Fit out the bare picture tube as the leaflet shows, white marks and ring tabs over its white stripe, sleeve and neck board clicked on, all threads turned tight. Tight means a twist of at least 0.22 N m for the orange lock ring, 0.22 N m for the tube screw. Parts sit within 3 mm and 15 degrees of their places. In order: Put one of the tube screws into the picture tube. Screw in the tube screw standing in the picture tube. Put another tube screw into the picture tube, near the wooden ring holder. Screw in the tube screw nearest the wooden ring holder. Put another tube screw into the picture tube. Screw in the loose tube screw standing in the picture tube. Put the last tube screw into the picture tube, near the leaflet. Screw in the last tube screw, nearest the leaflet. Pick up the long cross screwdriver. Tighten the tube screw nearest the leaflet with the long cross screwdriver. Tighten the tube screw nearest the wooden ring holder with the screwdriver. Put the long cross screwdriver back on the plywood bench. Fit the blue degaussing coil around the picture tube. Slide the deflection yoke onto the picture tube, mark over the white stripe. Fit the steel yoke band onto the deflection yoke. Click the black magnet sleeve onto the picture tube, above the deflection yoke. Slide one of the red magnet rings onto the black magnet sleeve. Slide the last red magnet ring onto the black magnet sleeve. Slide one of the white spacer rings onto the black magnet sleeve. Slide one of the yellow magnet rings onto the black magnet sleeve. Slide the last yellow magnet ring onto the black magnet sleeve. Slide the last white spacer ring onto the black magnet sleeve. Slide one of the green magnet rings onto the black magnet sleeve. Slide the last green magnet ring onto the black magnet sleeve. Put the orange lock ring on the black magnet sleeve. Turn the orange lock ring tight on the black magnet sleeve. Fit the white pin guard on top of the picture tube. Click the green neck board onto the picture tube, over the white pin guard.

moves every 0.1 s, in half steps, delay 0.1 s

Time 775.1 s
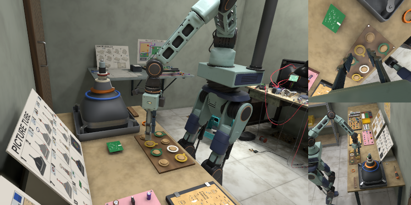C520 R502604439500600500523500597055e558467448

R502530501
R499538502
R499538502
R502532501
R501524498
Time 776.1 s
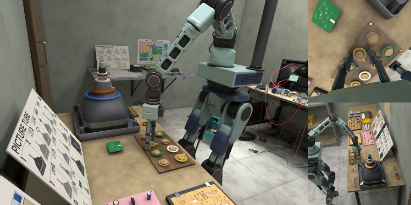C520 R502615439500600500523500597055e554474447

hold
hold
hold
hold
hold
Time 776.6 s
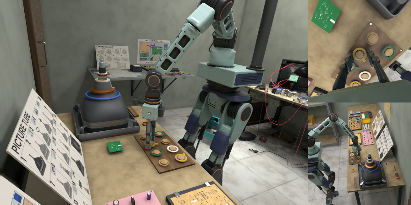C520 R502615439500600500523500597047e554474447

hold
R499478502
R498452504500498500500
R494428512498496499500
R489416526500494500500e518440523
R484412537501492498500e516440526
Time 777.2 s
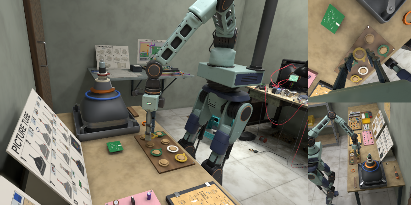C520 R501603441499600499521501598049e556467449

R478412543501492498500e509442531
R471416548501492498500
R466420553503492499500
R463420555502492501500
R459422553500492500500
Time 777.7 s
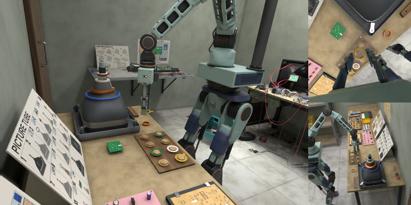C520 R494579454500600500513500599047e558450459

R455426553501492498500
R452428554501492498500e489476530
R450430553500492500500
R449430552502492501500
R444432552502492501500
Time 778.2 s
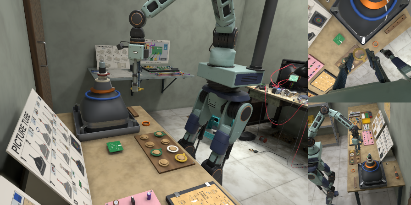C520 R481558469500600499505501600047e555441469

R442436551500492500500
R438436551500492500500
R434438550500492500500
R432442546500494500500
R428446544500494500500
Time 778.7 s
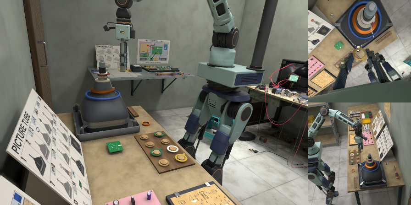C520 R464540483500600500497500600047e547439479

R424448544500492500500e446528526
R421456541499492502500e443536529
R419470535499492502500e438544533
R423484532499492502500
R447508520
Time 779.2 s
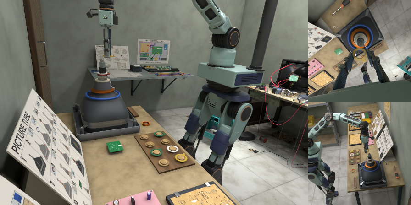C520 R442528494501600500490500600047e531448487

R471522508499498502500
R489516499
R496506498
hold
hold
R500520500500498500500
